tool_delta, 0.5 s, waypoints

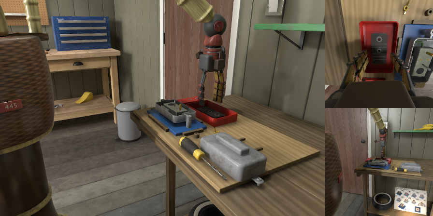R 189 291 891, 1 100 0, -86 1 -52, 71. Base. Camera 377, 0 34 94, 100 0 0

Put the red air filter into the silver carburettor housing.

R416484480499500418500 B500500500
